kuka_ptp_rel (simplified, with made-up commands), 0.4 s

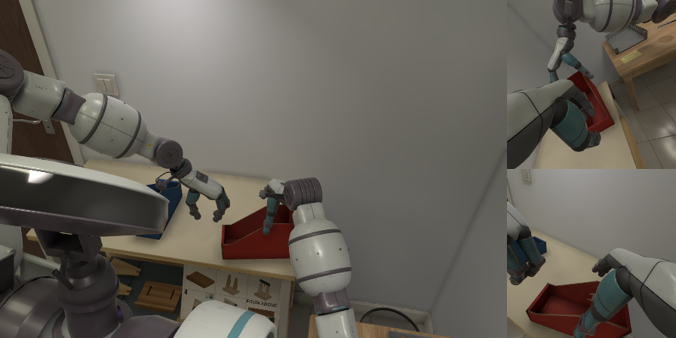R joints 45 20 -26 102 39 -77 22, 729 -27 993, -4 32 -95, 95 32 7, 119, tips 21 -13 152, 30 130 153, 6 130 154. L joints 132 37 -147 107 -47 18 140, 640 138 1007, -1 6 -100, -37 93 6, 36, tips 21 -30 153, 30 -86 155, 5 -87 155. Torso joints 542. Base. Camera -171 -314 1913, 74 27 -62, 34 -94 0

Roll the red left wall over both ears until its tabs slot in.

R: PTP_REL {A1 3.82, A2 2.15, A3 2.83, A4 3.39, A5 4.17, A6 -6.51, A7 1.47}
L: PTP_REL {A1 6.11, A2 3.76, A3 0.35, A4 6.07, A5 -6.25, A6 3.23, A7 7.77}
L: GRIP(36.6)
